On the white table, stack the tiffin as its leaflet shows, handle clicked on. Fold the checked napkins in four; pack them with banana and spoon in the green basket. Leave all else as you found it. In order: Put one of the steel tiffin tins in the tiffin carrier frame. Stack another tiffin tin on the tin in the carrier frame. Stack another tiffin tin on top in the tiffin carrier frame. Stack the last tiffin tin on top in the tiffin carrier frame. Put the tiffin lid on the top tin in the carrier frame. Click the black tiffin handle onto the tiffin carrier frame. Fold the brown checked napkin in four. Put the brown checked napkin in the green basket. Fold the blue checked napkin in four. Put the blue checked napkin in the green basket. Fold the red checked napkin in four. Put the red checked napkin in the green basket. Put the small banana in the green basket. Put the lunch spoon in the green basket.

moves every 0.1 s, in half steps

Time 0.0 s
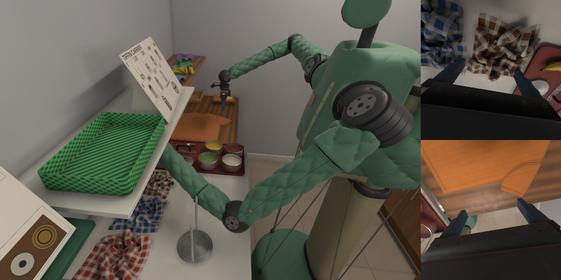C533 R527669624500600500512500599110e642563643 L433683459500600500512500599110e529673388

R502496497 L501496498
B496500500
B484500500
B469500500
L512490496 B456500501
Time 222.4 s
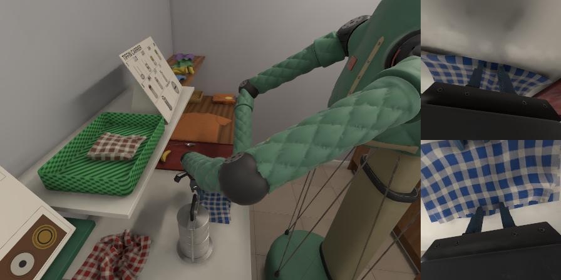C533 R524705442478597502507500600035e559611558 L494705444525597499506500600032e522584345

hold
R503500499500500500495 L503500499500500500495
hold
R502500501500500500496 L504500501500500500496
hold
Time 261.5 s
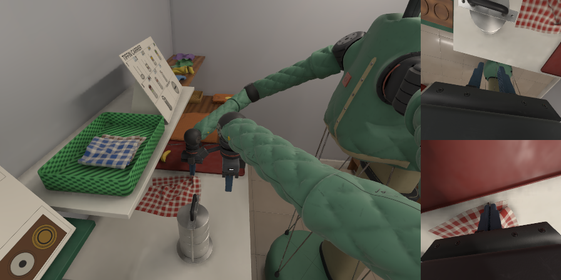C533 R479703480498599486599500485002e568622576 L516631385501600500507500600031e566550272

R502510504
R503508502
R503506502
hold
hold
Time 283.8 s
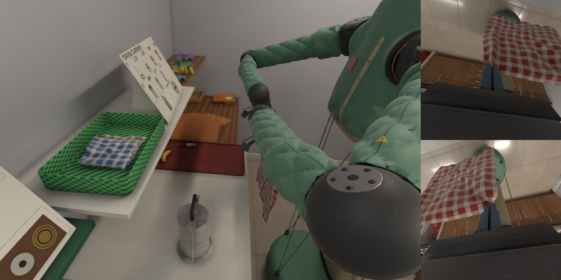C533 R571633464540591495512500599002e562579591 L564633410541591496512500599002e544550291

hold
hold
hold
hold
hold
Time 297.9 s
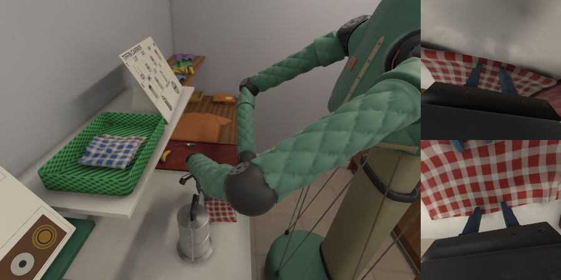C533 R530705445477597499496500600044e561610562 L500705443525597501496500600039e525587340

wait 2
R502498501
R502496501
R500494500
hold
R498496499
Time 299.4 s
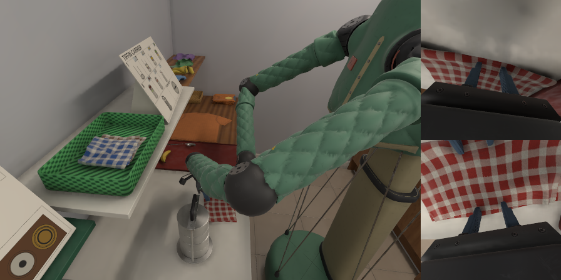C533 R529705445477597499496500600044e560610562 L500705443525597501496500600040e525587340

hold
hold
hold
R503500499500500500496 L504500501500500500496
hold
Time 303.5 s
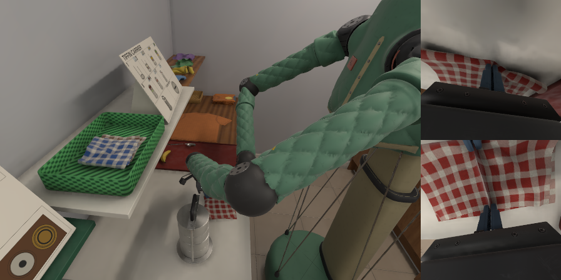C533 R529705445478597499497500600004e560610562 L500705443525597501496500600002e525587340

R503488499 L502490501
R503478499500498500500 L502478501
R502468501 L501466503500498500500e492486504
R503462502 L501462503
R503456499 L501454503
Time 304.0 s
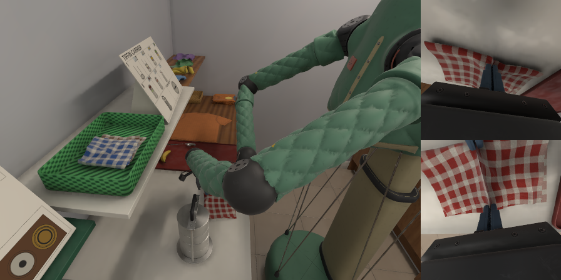C533 R529699444478597499496500600004e559607563 L500699443525597501496500600002e524584339

R503452499502500501500 L500450500
R503442499 L499440497
R503436499 L501436498e491472492
R501430498499500502500 L500428500e490468493
R501430498 L501430498e491468492
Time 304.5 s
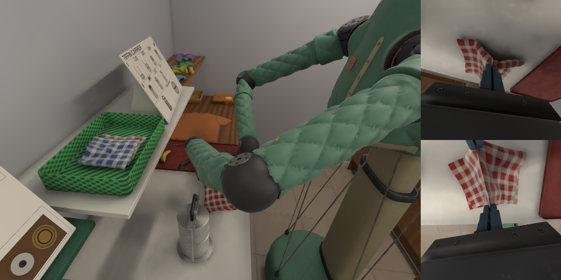C533 R529683444476597499496500600004e556601566 L500683443525597502495500600002e523577334

R503428495501500503500 L502428494e494466488
R503424492 L501424491499500502500
R502420487501500503500 L501418488501500503500
R503418485 L503416485501500503500
R504418483501500503500 L503418485501500503500
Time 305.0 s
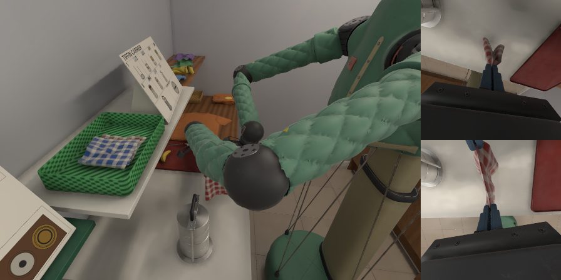C533 R529664441474597499496500600004e551593565 L500664440523597502495499600002e523566327

R503422485499500504500 L500422486498500503500e497458483
R502438490 L500436490
R503458495 L502456494499500502500
R504478498 L503478499
R503490499 L502490501
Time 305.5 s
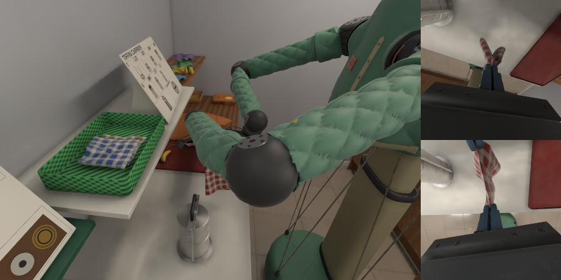C533 R529652439473596499495500600004e547588564 L499652437521598501495500600002e524559322

hold
R503498502
hold
hold
hold
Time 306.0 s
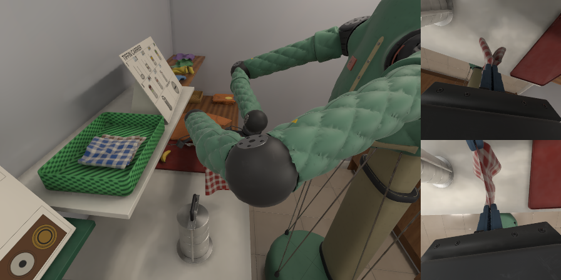C533 R529652439473596499495500600004e547588564 L499652437522598501495500600002e524559322

hold
hold
L502498501
hold
hold
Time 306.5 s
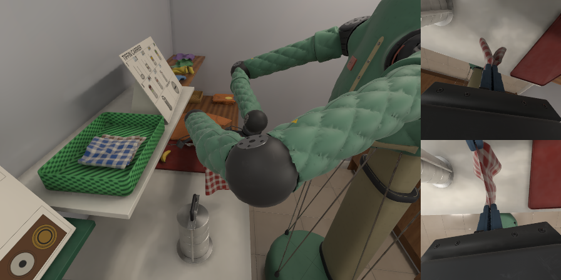C533 R529652439473596499495500600004e547588564 L499652437522598501495500600002e524559322

hold
hold
hold
hold
hold
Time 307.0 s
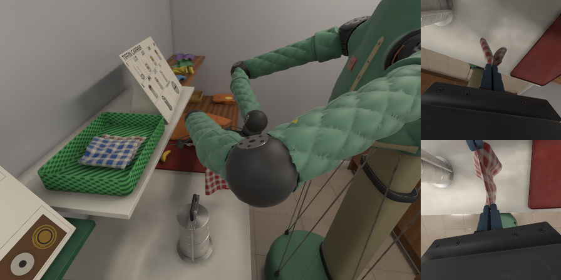C533 R529652439473596499495500600004e547588564 L499652437522598501495500600002e524559322

R503484499 L502484501
R502468497 L501468498
R502446494501500503500 L502446494501500503500
R501428491 L501426491499500504500
R500408486499502504500 L498406489499500504500e499454487
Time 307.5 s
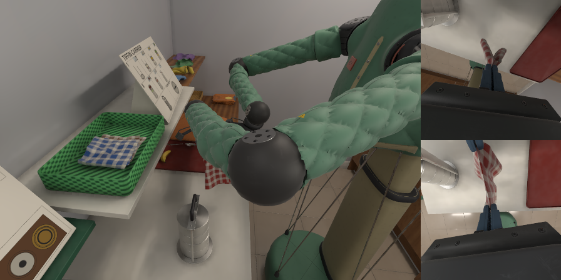C533 R528641437471596499496500600004e544583563 L499640436520598501495499600002e524554319

R499400484499502504500 L498398489499502504500e499448487
R497396486 L498394489e501452488
R495396487499500504500 L497394486499500504500e504452483
R494394484499500504500 L493394485499500504500e504452488
R491396482501500506500 L491394484499500504500e506452485
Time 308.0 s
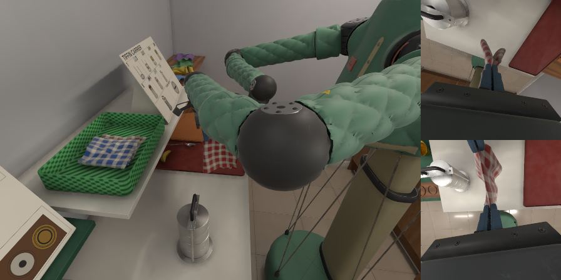C533 R527614432468595499496500600004e537571558 L497614432516599501496499600002e526540313

R485394483501502506500 L485394483499500504500
R484398481500502507500 L484396481498500506500
R481394482500500507500 L479394481498500506500
R481398482500500507500 L479398481498500506500e507458490
R481396482e484450477 L479400481498500506500e507456493
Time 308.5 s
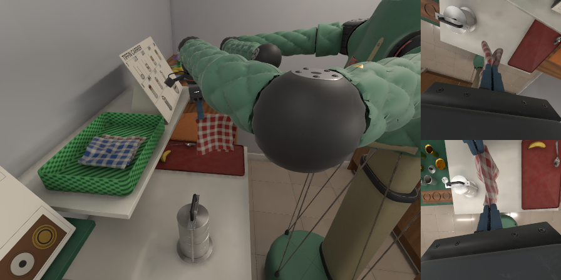C533 R521588427462593499497500600004e531555552 L492588426511599501496500600002e529528308

R480396479498500506500 L480396484500500507500e507456493
R479402481500500507500 L478400482500500507500e506460499
R472402481500500507500e486434478 L471402482
R458406483500500507500e490392493 L456406482498500506500
R443418487500500507500e499366504 L441420486500500507500
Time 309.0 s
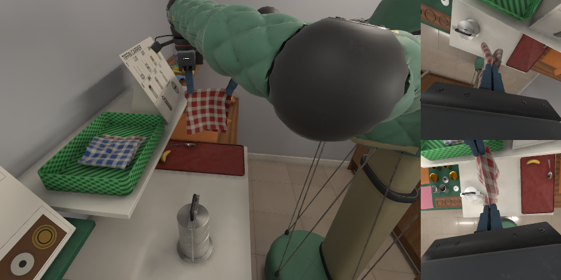C533 R512564422457590499497500600004e527536546 L483563421506600500496500600002e532515306

R428438492e504396505 L425440492
R416454495498500503500e503452499 L415458497499500504500
R410476501e499496497 L407478501
R404488504 L406488503499500504500
R404494504501500503500 L406492503
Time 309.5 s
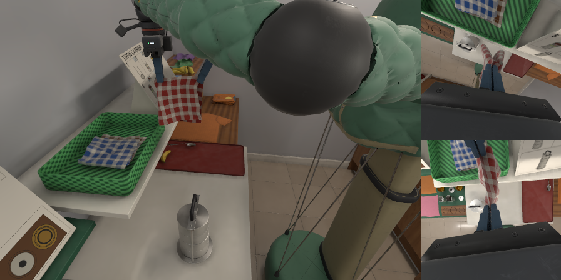C533 R489556421456590498497500600004e527521546 L459556420504600500496500600002e528512313

R407492504 L407492501499500504500
R410490501499500504500 L408492502499500504500e466506559
R411492502 L411492502e464504565
R414494504499500504500 L414492504499500504500e464506570
R421498509 L421494506e467506569
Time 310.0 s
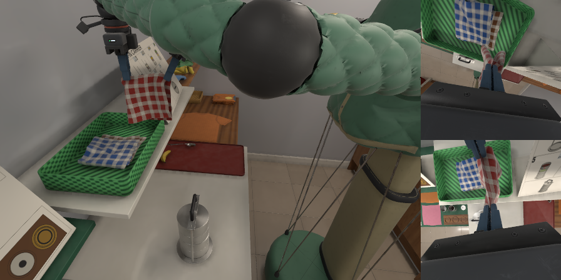C533 R464554420454589499497500600004e526520542 L435555419502600500496500600002e521512325

R428500509 L428498509e469508569
R434500510 L434498510e471508570
R437502510 L438502508
R440504509 L438500508
R440504509 L440502509
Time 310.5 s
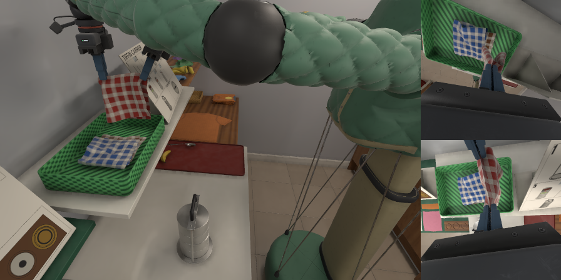C533 R447555422454589498497500600004e525521538 L417556421502600500496500600002e516512338

R443504512 L443500509
R454504510 L453500509
R468502507 L467500509
R487500505 L487498505
L499496502
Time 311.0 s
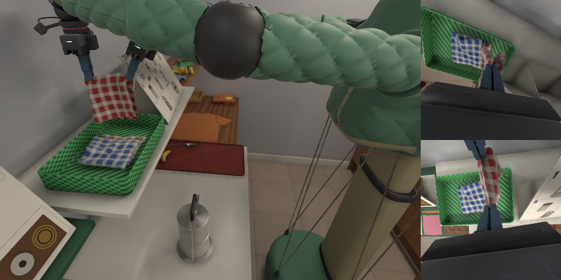C533 R437556424453588498497500600004e524521535 L408556422501600500496500600002e512513348

hold
hold
hold
R502500504
hold
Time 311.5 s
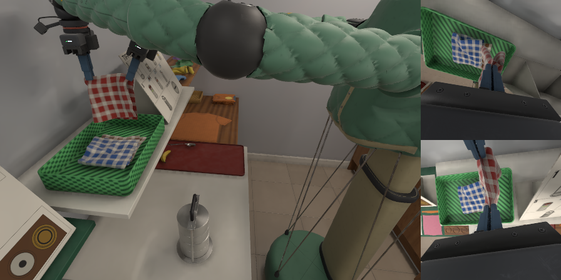C533 R437556424453588498497500600004e524521535 L408556422501600500496500600002e512513349

hold
hold
hold
hold
hold
hold
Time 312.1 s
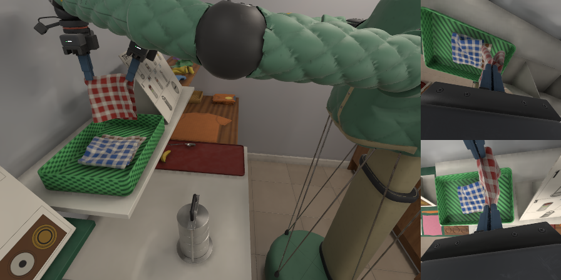C533 R437556424453588499497500600004e524522535 L408556422501600500496500600002e512513348

hold
hold
hold
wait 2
R504506501 L503506502e493510531
R504520498 L503520499
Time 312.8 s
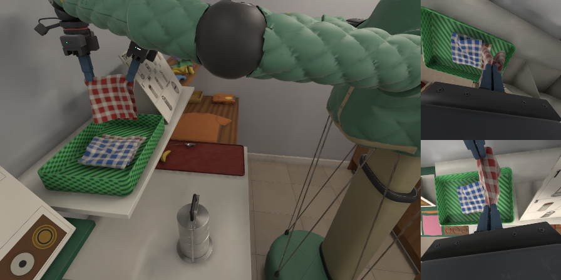C533 R437557423453588498497500600004e524522535 L408558422501600500496500600002e512513348

R502536497 L502534497
R503544495 L502544497
R503548492 L502546494
R502546490 L503544492
R503538485 L505538486
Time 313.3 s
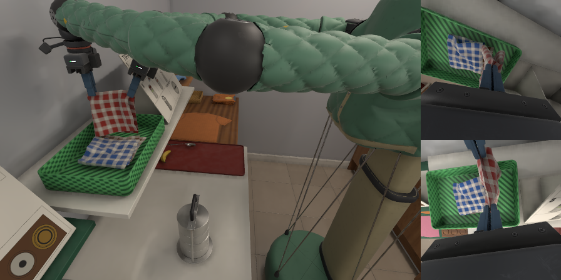C533 R436569421453588499497500600004e524528533 L407570420501600500496500600002e512519346

R505532479 L506532480e493524514
R507528473e492536463 L505528475
R508528471 L505526472
R505526472 L505526472
R503524471 L503526471
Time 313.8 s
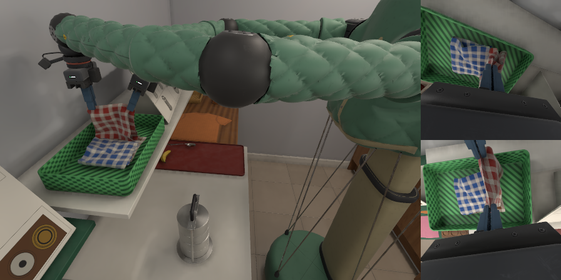C533 R437578413453588499497500600004e522533528 L408578413501600500496500600002e513522340

R503524468 L503524468
R503524468 L504522466
R506520467 L504520469
R506518467 L504522469
R505516472 L505518472
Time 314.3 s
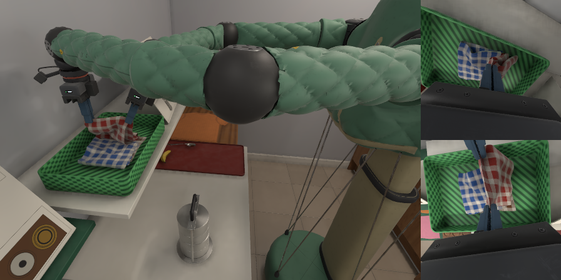C533 R437584405453588499497500600004e521536520 L408584404501600500496500600002e515526334

R504514476 L505514479
L504504491e492512522
Le491504528
R505496503 L503494502
hold
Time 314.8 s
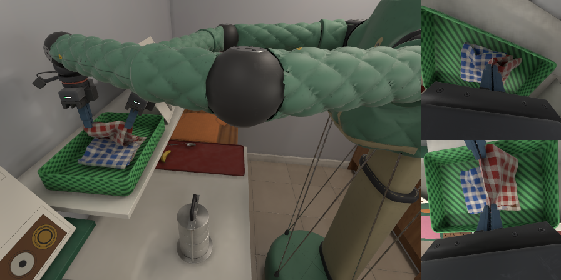C533 R437586402453588498497500600004e521537517 L408586402501600500496500600002e516526332

hold
hold
R503502492 L501502491
R503508482500498500500 L503508482
R502516472 L502514472
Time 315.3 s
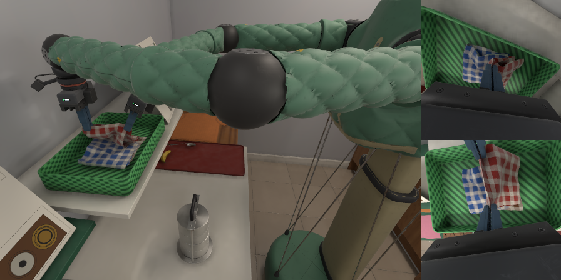C533 R437587400453588498496500600004e521537515 L408588399501600500496500600002e517527331

R501518467 L501518467500498500500
R501518467 L502518465
R503516468499498502500 L501518467
R503516475 L502516472499498502500
R503514478500498500500 L503516475
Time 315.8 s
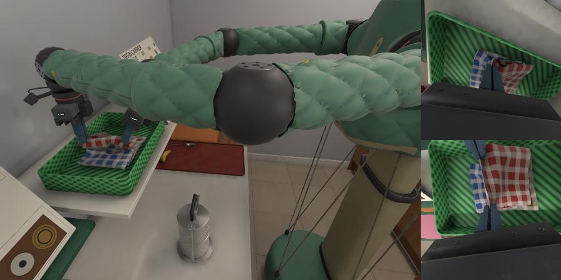C533 R436593391453588498495500600004e521540507 L408593390501600500494500600002e519530326

R503514478 L504516481
R503516478 L502516480
R502518480 L503516478
R502518480 L503516478502498501500
R503514482 L504514481e490516518
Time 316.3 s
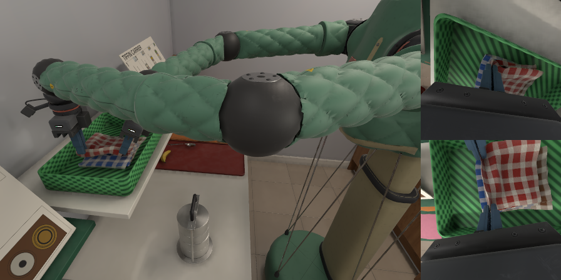C533 R436598385453589498495500600004e521543500 L408598384500600501494499600002e520533323

R503512485499498502500e503526463 L503512485
L503504492
hold
R503494502 L502494504
hold
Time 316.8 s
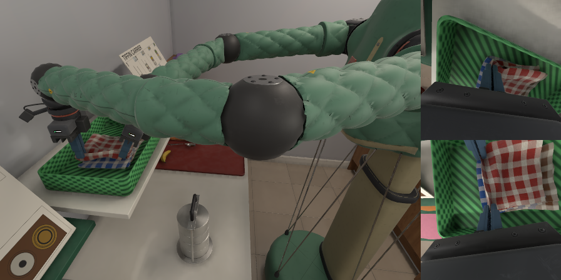C533 R436600384453588497494500600004e521544499 L407600382500600501494499600002e521533322

hold
hold
hold
R504494501
R505494503
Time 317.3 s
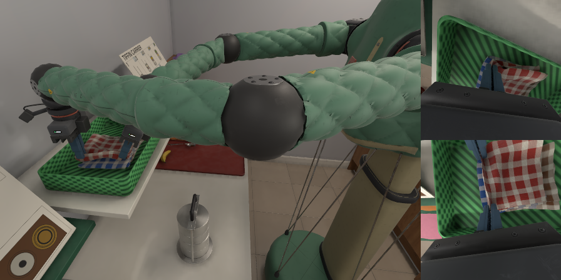C533 R436600383453588497494500600004e521544499 L407600382500600501494499600002e521533322

hold
hold
hold
R503496495500500500510 L502496497500500500513
R502496490500500500516 L501496491500500500519
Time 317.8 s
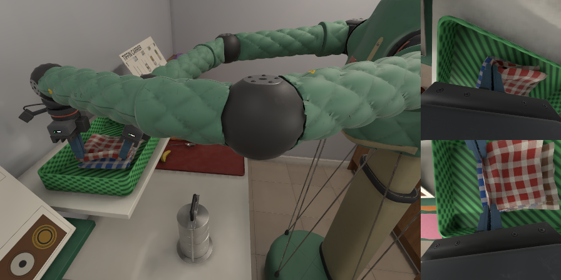C533 R436600383453588497493500600014e521544498 L407600381501600501494499600002e521533322

R502496487 L502496487
R501494491500500500505 L504494488500500500519
R502494490 L502494490
R502492490 L501492488
R502490490 L501490488
